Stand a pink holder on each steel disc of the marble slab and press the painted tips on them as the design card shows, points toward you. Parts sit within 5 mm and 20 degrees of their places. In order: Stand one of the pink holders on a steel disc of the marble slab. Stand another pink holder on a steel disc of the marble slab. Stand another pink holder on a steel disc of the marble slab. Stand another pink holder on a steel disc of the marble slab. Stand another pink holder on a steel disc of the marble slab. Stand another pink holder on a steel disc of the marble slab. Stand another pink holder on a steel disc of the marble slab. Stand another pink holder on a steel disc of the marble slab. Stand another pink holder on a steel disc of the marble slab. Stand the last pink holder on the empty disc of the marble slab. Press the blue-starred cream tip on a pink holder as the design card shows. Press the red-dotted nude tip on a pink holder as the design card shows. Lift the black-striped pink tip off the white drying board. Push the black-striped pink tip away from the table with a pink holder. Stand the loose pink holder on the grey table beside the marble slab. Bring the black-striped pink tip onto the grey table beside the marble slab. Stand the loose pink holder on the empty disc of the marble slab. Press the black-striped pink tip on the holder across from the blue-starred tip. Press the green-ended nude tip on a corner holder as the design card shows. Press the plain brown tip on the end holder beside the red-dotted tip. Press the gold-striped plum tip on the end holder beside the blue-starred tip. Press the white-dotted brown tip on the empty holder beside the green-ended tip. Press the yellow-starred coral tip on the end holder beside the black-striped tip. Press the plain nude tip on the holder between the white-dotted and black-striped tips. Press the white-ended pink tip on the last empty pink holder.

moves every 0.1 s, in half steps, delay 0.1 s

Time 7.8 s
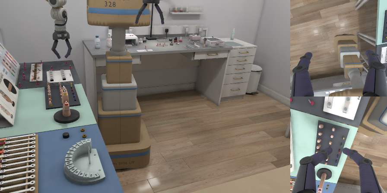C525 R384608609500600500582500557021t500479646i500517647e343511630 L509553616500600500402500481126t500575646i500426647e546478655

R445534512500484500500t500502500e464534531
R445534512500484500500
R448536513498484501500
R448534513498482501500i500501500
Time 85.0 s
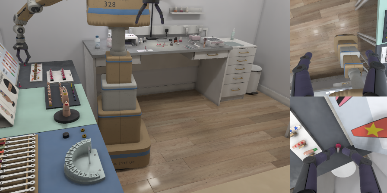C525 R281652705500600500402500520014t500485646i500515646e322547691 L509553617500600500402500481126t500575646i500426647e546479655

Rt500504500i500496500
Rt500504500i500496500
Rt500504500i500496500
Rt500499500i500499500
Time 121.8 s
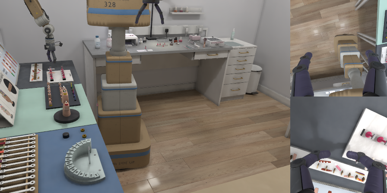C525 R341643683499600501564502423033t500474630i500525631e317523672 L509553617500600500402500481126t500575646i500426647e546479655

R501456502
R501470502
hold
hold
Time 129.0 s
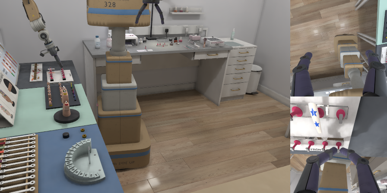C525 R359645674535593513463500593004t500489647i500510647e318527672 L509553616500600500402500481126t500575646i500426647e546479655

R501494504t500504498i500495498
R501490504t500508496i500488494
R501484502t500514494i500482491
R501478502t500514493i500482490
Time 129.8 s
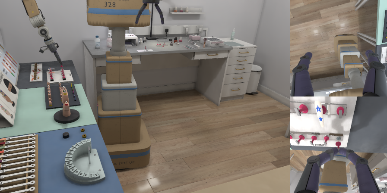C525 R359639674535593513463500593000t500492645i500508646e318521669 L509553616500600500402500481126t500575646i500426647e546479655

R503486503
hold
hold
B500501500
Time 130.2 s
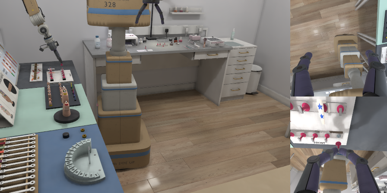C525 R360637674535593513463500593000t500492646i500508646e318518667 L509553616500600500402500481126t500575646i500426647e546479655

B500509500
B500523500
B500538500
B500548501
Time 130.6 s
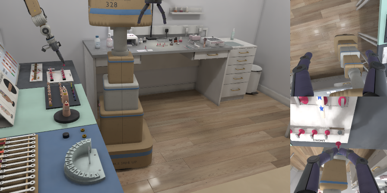C525 R365637675535593514463500593000t500492646i500508646e323518668 L514553618501600500402501481126t500575646i500426647e551479656

B500554501
B500553500
B500547500
B500536500
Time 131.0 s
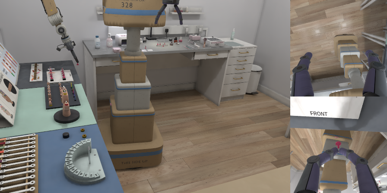C525 R389636680535593513463500593000t500492646i500508646e344518672 L538554622500600500402500481126t500575646i500426647e572479660

B500519500
hold
hold
hold
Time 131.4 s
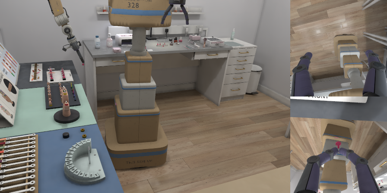C525 R395637681535593513463500593000t500492646i500508646e354518674 L544553624500600500402500481126t500575646i500426647e581479662

hold
hold
R528506509 L506498504
R551520514
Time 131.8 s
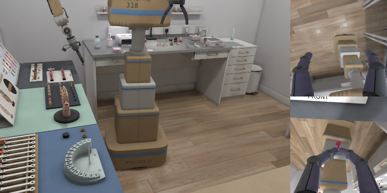C525 R395637681535593513463500593000t500492646i500508646e354518674 L544553624500600500402500481126t500575646i500426647e582479662

R568530519
R574532519
R577540521
R574548519
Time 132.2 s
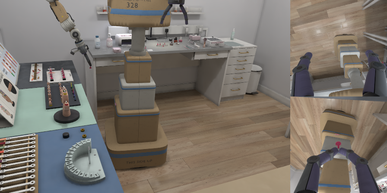C525 R410644684535593513463500593000t500492646i500508646e353530680 L544553624500600500402500481126t500575646i500426647e581479662

R565556518
R560562516
R556566515
R549568515
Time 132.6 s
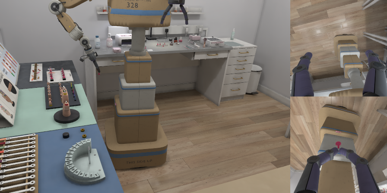C525 R424657688535593514463500593000t500492646i500508646e359551688 L544553624500600500402500481126t500575646i500426647e581479662

R547570514
R546572512
R546572512
R546572512
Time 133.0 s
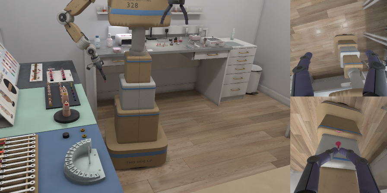C525 R434673690535593514463500593000t500492646i500508646e369567692 L544553624500600500402500481126t500575646i500426647e581479662

R537558511
R528544509
R516522505
hold
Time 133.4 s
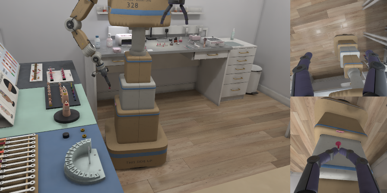C525 R441685692535593514463500593000t500492646i500508646e380577694 L544553624500600500402500481126t500575646i500426647e581479662

R501498502
R499498503501500502500
hold
hold
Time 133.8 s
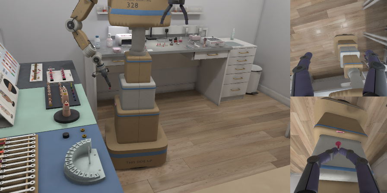C525 R441686692534593514463500593000t500492646i500508646e381578694 L544553624500600500402500481126t500575646i500426647e581479662

hold
hold
hold
R501506502e500508494 L501506504e499510498
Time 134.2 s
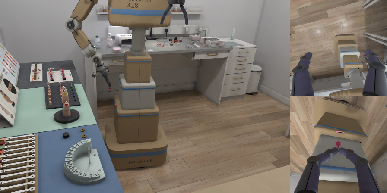C525 R441686692534593514463500593000t500492646i500508646e381578694 L544553624500600500402500481126t500575646i500426647e581479662

R501520502e498520488 L501520504e499524498
R501534502e499534485 L503534501e499538498
R501546502e503544484 L503546501e501548496
R501552502e506546487 L501552504e503550495
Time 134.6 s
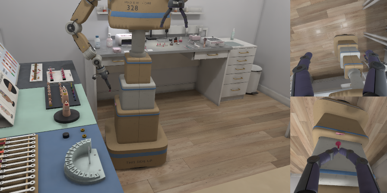C525 R441691692534593514463500593000t500492646i500508646e381582692 L544559623500600500402500481126t500575646i500426647e581483661

R503546501e502544489 L501548504e501548497
R501540502e499542492 L501540504e499544498
R501538502e499542492 L501538504e499542498
R500538500e499540492 L501538504e499542498
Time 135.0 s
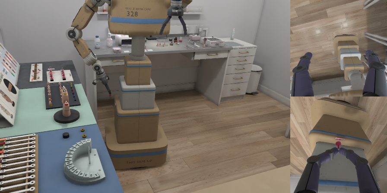C525 R441702692534593514463500593000t500492646i500508646e382592690 L544570624500600500402500481126t500575646i500426647e582493661

R501538502e499540490 L503538501e499540498
R501534502e497538491 L503534501e498538501
R500524500e490532491 L501524504e496532501
Re493516492
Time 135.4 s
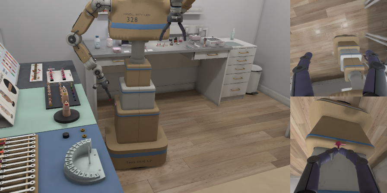C525 R441710692534593514463500593000t500492646i500508646e382600688 L544578623500600500402500481126t500575646i500426647e582502661

hold
hold
hold
hold
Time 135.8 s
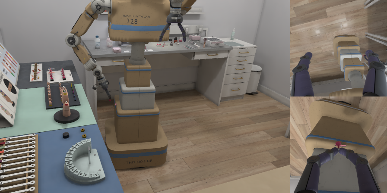C525 R441710692534593514463500593000t500492646i500508646e381602688 L544578624500600500402500481126t500575646i500426647e582504661

hold
hold
R518508492500490500500
R534518482500480500500
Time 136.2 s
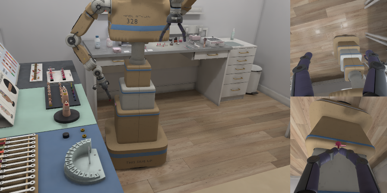C525 R441711692534593514463499593000t500492646i500508646e381602688 L544578624500600500402500481126t500575646i500426647e582504661

R542522475500476500500
R544522473500476500500t500512495i500481490
R544520473500478500500
R537516479500480500500
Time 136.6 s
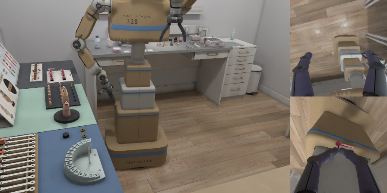C525 R450716686532593520447500585000t500492646i500508646e391607681 L544578623500600500402500481126t500575646i500426647e582504661

R523510488498486501500
hold
hold
hold
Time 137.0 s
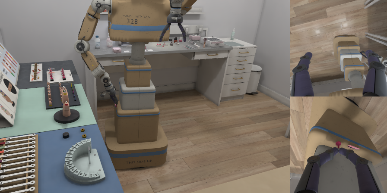C525 R454718684530593522441500581000t500492646i500508646e397610677 L544578624500600500402500481126t500575646i500426647e582504661

hold
R498502511506508494500
R495506523510516486500
R493510530511520482500
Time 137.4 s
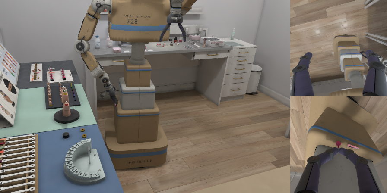C525 R454718685534591523444500583000t500492646i500508646e397610678 L544578624500600500402500481126t500575646i500426647e582504661

R492510528511518482500
R497508516507512489500
R501506508
R500502506
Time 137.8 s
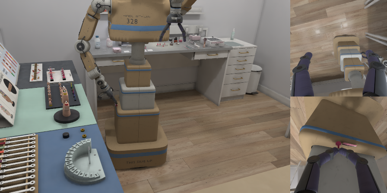C525 R453721690546586524453500588000t500492646i500508646e397611681 L544578624500600500402500481126t500575646i500426647e582504661

R494500508
R492498509498502501500
R492500509500504500500
R492500509500504500500
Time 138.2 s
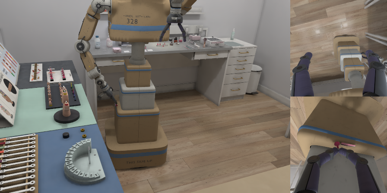C525 R452721691546586523454500589000t500492646i500508646e397610683 L544578624500600500402500481126t500575646i500426647e582504661

R493500511501504502500
R491500511501506502500i500483491
R492502509t500507497i500489495
R494502506498504501500t500501499i500496499
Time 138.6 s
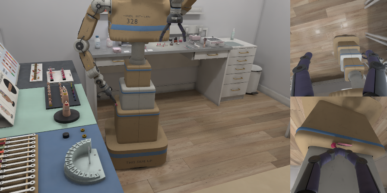C525 R450721693546586522457499590000t500496644i500504645e395610684 L544578624500600500402500481126t500575646i500426647e582504661

R496498508498504501500t500502499i500494498
R499498504t500503499i500493497
R501496497t500506498i500491496
R503496497t500507497i500489495
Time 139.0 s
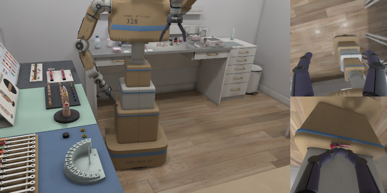C525 R450721693547586521459500591000t500494645i500505645e394610686 L544578624500600500402500481126t500575646i500426647e582504661

Rt500508496i500488494
Rt500509496i500486493
Rt500510495i500485492
Rt500511495i500483492
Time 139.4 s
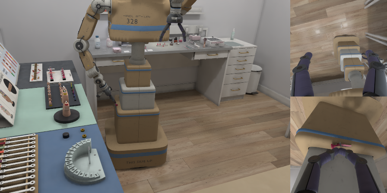C525 R450721693547586521459500591000t500494645i500505646e394610686 L544578624500600500402500481126t500575646i500426647e582504661

Rt500504498i500494497
Rt500500499i500499499
R502498499t500491501i500508501
R502496499499498503500t500476502i500523502
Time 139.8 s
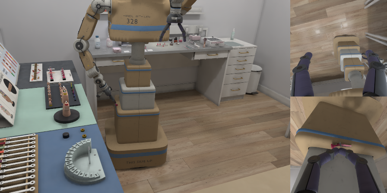C525 R450721693547586521459500591000t500493645i500507646e394610686 L544578624500600500402500481126t500575646i500426647e582504661

R503496497t500468501i500533501
R503496497497496505500t500474500i500528500
R505496496497496505500
R503496497497496505500
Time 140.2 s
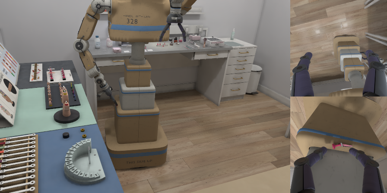C525 R451720692544587521457500590059t500461647i500537647e394610685 L544578624500600500402500481126t500575646i500426647e582504661

R503496495497498505500
R504496494497498505500t500501500i500500499
R504496494497496505500t500501500i500499500
R505496496497496505500
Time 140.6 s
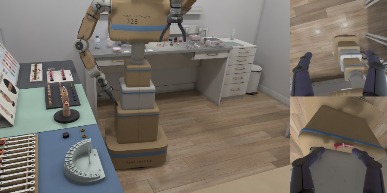C525 R451720691540589520455500589064t500459646i500540647e394610684 L544578624500600500402500481126t500575646i500426647e582504661

R503496497497496505500
R503496497497496505500
R503494497497496505500
R505494496497498505500
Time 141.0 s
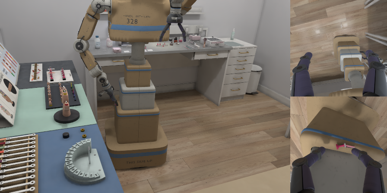C525 R452720690537591520453500588063t500459646i500540647e395610684 L544578624500600500402500481126t500575646i500426647e582504661

R503496497497498505500
R503498497497496503500
hold
R502496499499498503500
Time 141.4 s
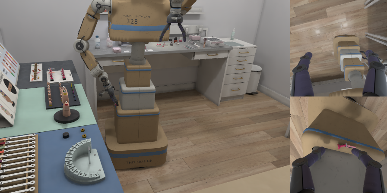C525 R452719689534592519451500587063t500459646i500540647e395610683 L544578624500600500402500481126t500575646i500426647e582504661

R502496499
hold
hold
hold
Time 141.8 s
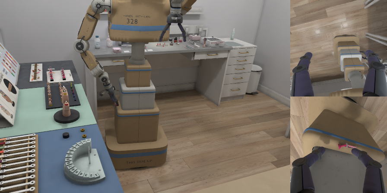C525 R452719688532593519450500587063t500459646i500540647e395610683 L544578624500600500402500481126t500575646i500426647e582504661

R506506504
R511514509
R513516508
R511514507
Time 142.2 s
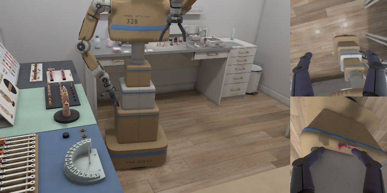C525 R454721689533593519450500587063t500459646i500540647e397611683 L544578624500600500402500481126t500575646i500426647e582504661

R506510504
R501506502t500505500i500495500
R501502502
Rt500505500i500495500
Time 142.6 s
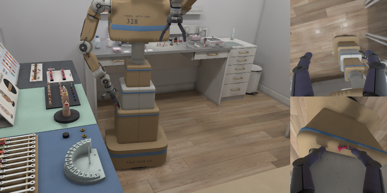C525 R455724690533593519450500587059t500462646i500538647e401612683 L544578624500600500402500481126t500575646i500426647e582504661

Rt500505500i500495500
Rt500505500i500495500
Rt500506500i500494500
Rt500506500i500494500
